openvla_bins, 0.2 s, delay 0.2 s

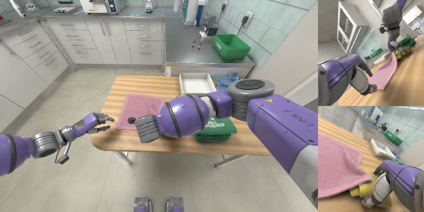R 21 100 530, 4 57 82, 55 -69 46, 43, tips 15 7 124, 15 87 126, 7 44 75, -10 40 66. L -239 86 514, 50 13 86, -56 80 21, 15, tips 15 -26 124, 15 -68 125, 6 -44 74, -10 -40 66. Base. Head 0 52. Camera 1309, 0 -62 -78

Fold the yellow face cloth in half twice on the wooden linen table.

128 127 126 128 128 128 143 128 125 128 128 130 128 128 128 128 128 128 128 128 123 121 124 119 124 43 128 128 128 128 128 128 128 128 128 128 128 128 128 128 128 128 128
